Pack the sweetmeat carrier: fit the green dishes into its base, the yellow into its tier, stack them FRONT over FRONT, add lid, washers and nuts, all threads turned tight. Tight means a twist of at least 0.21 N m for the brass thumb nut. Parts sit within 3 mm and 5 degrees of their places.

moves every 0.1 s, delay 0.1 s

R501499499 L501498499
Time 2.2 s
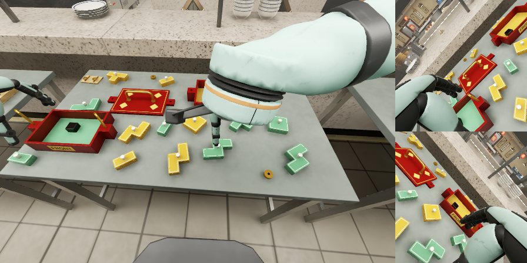C553 R511566312500600500504500600081t513490603i520589604m505590605e583506293 L421555305500600500496500400081t513510603i520411604m505411605e367537236

hold
Li501500500
Lm501500500
Li502500500m502500500
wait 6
Ri501500500
Rm501500500
Ri502500500m502500500
hold
hold
hold
hold
R502499499i500499500 L500499499i500501500
R506501502500504500500t500506501i500491501m500494500 L494503500500496500500t500494501i500509501m500506500
R511505506500509500500t500511501i500486501m500488500 L487509501500492500500t500489501i500514501m500512500
R518510510500514500500t500512501i500487500m500488500 L477517503500488500500t500488501i500513500m500512500
R525515515500519500500t500512500i500488500m500488500 L468524505500483500500t500488500i500512500m500512500
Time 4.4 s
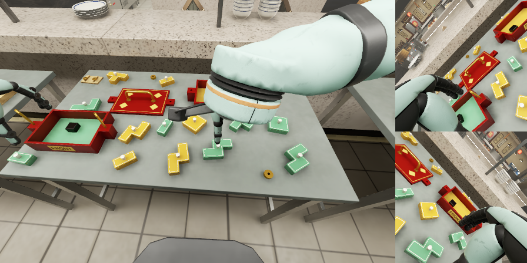C553 R513568314500600500510500599074t513495604i520580605m505584605e584507293 L418557306500600500502500400074t513505604i520420605m505416605e367540235

R532519520501525500500t500511500i500488500m500488500 L460529507500478501500t500489500i500512500m500512500
R538523523501530500500t500512500i500488500m500488500 L455533508500475501500t500488500i500512500m500512500
R541525526500533500500t500512500i500488500m500488500 L453535509501474501500t500488500i500512500m500512500
R543527527500534500500t500511500i500495500m500488500 L452535509501474501500t500489500i500505500m500511500
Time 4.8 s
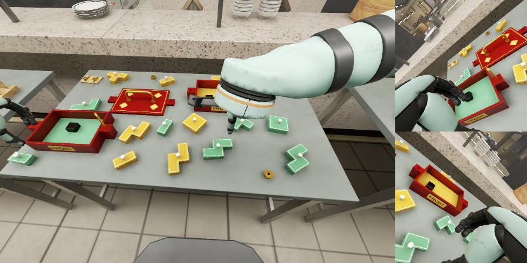C553 R529578324500600500551501586041t513511605i520563605m505567605e588513295 L398573310501600499538499407041t513489605i520437605m505434605e366549228

R543527527501534499500t500509500i500496500m500495500 L451535508500473501500t500491500i500504500m500505500
R543526527501534499500t500503500i500498500m500496500e500510505 L451535508500473501500t500497500i500502500m500504500e500505502
R544527527500535500500t500499500i500499500m500499500e505525506 L451536509501474501500i500501500m500501500
R543526527500535500500t500505499i500496499m500495499e506533508 L451535509501474501500t500494498i500504499m500505499
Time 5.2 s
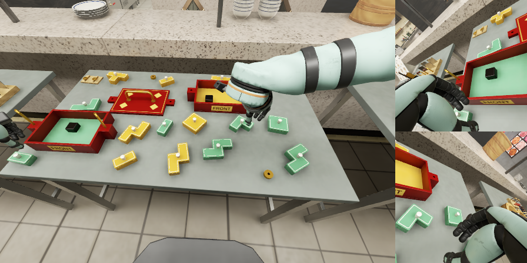C553 R548590337500600500588500548025t513520605i520557605m505558605e591521297 L376589314501600500571499430025t513480605i520443605m505442605e366553228

R544527527501534499500t500502500i500499500m500499500e501530508 L452535509500474501500t500498500i500501500m500501500
R543526527501534499500t500505499i500498500m500498499 L453533509500474501500t500495499i500502499m500502499
R542527525501533500500t500499500i500501500m500501500 L457530507501476501500t500501500i500499500m500499500
R539525525501531500500t500499500i500501500 L463525506501480501500t500501500
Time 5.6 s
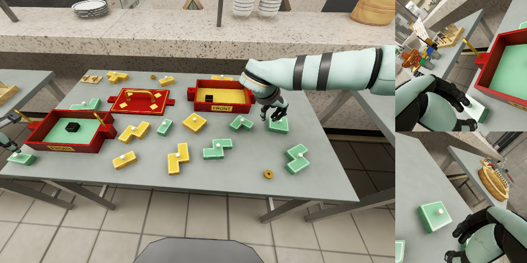C553 R564601347500600499600500504020t513523604i520556605m505556605e591530299 L357604318501600499591499458020t513477604i520445605m505444605e366551234

R534521521501527500500 L472518504501486501500
R528516517501522500500 L482511502501490501500
R521511512501516500500 L492504500
R514507507501511500500 L499500499500499501500
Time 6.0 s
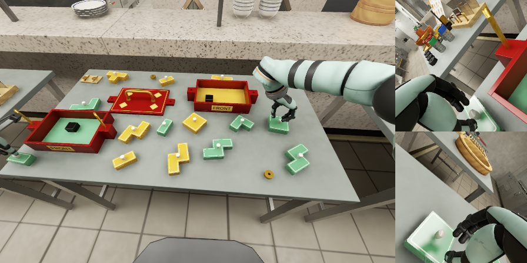C553 R579611357500600499593500463022t513522604i520556605m505556605e587541302 L344613320501600500598499480021t513477604i520444605m505443605e367557240

R507503503
R502500500
hold
hold
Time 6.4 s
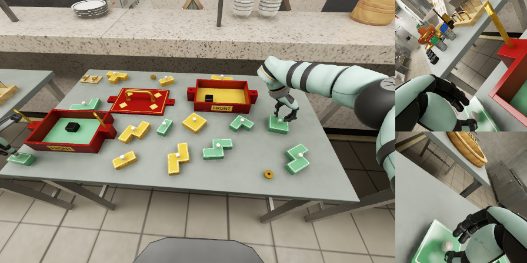C553 R583613359500600500589500454022t513522604i520556605m505556605e584545303 L343613320500600500598500481021t513477604i520444605m505443605e367557241

hold
hold
R501497498 L501496498
R501497498500501500500 L501495498
hold
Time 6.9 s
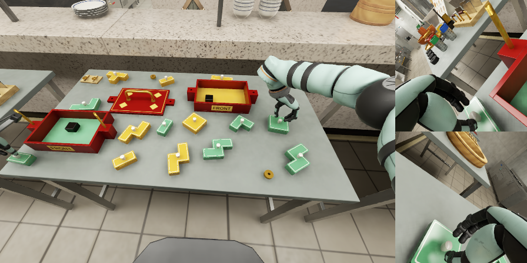C553 R583613359500600500589500454022t513522604i520556605m505556605e584544303 L343613320500600500598500481021t513477604i520444605m505443605e367557240

hold
R502501499500503500500 L500504499500499500500
R503504499500506500500 L500510499
R503507499500507500500 L500511499
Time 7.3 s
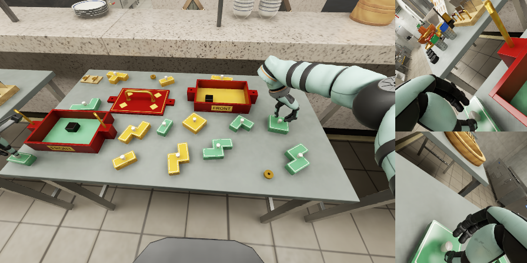C553 R583614359500600500586500449022t513522604i520556605m505556605e582546303 L343615320500600500598500482021t513477604i520444605m505443605e368559241

R502508499500506499500 L500509499t500498500i500501500m500502500
R502508498 L501505499t500496500i500504500m500504500
R501507498501501500500 Lm500504500
R501504498 Lt500497500i500504500m500504500
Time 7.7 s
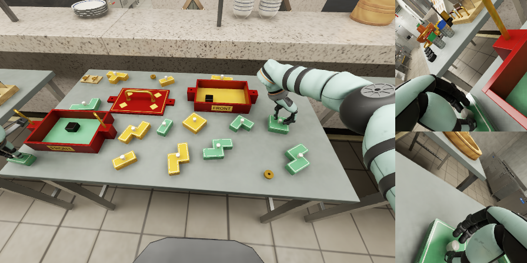C553 R584618359501600500583499444022t513522604i520556605m505556605e580549304 L343619320500600500598500482016t513475604i520446605m505446605e368561241

Lt500497500i500504500m500504500
Lt500497500i500504500m500504500
Rt500502500i500498500m500498500 Lt500497500i500504500m500505500
Rt500505500i500496500m500496500 Lt500502500i500504500m501500500
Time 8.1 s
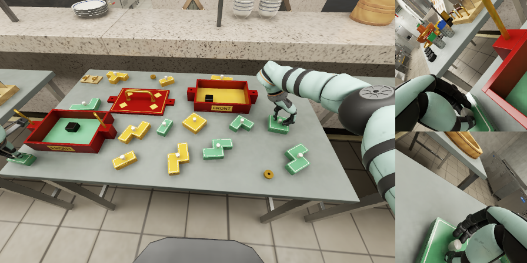C553 R584619359500600500583500444022t513522604i520556605m505556605e580550304 L343619320500600500598500482009t513472604i520450605m505450605e368561241

Ri500495500m500496500 Lt500499500i499500500m500501500
Rt500504500i500495500m500496500 Lt500494499i499501500m500502499
Rt500504500i500495500m500496500 Lt500492498i500500499
Rt500504500i500495500m500495500 Lt500494498i500502499m500503499
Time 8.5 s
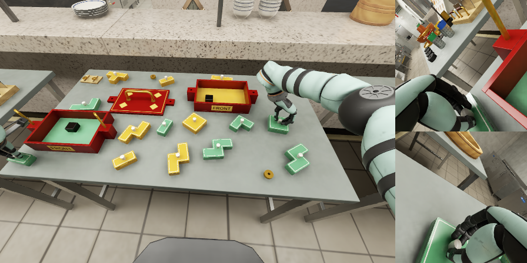C553 R584619359500600500583500444011t513527604i520550605m505551605e580550304 L343619320500600500598500482008t513472604i520451605m506451605e368561241

Rt500499500i500495500m500495500 Lt500495499
Rt500501500i500499500m500500499
Rt500507498i499498499m500499499
Rt501509497
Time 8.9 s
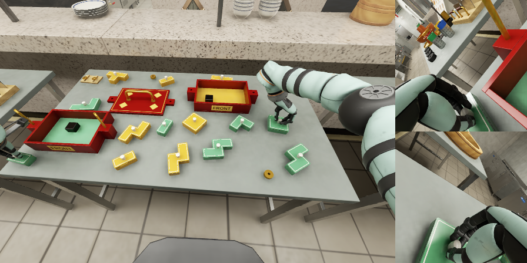C553 R584619359500600500583500444009t513527605i520548606m505549605e580550304 L343619320500600500598500482008t513472605i520451605m506451605e368561241

Rt501509498i499497499m500497500
Rt501507498m500497499
Ri499496498
hold
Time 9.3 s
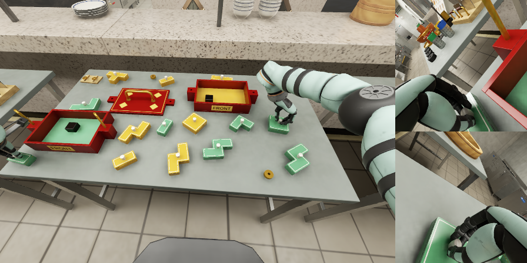C553 R584619359500600500583500444007t513529604i520549606m505549605e580550304 L343619320500600500598500482008t513472605i520451605m506451605e368561241

hold
R499490498500501500500 L500489499
R495482496500504500500 L500479499
R483479490500510500500 L501466499
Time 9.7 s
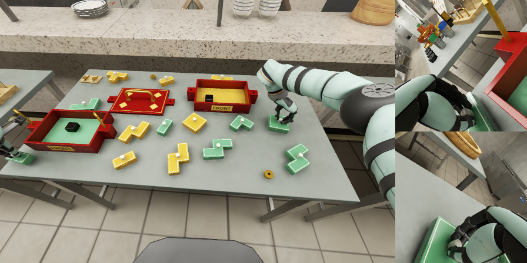C554 R583616359501600500582500443007t513529604i520549605m505549605e580549304 L343616320500600500598500482008t513472605i520451605m506451606e368560241

R471478484500517501500 L504456502
R462475480500522501500 L512460517500498500500t501494498m499504498
R456473478499526500500 L521469534500495500500t501493498i500503499
R453472478499528500500 L527482545500495500500m500505498
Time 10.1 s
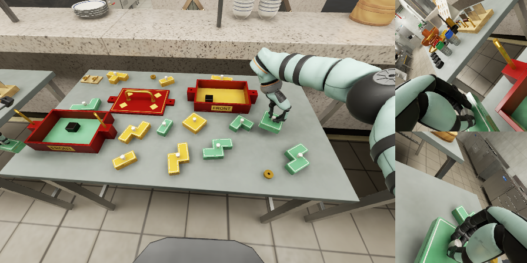C553 R569606353500600501564501423007t513529604i520549605m505549605e579542305 L346600326500600500599500484008t513471604i520451605m505451605e367552245

R452472478499528501500 L530492550500495500500
R452472476499528501500 L531497550501495500500
R452470475500529501500e498496500 L532500549501495500500
R452470475500529501500e499501500 L530504544501495500500
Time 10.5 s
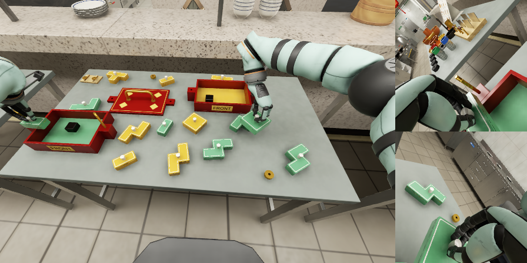C554 R548595343501600501526500403007t513529604i520549605m505549605e577538304 L359598347501600499600499493007t513471604i521452605m506451605e377561267

R452471475499528501500 L526508538501496501500
R452472475499528501500 L518509527501497501500
R454472477499528501500 L512507517
R459475479499525501500 L506504507
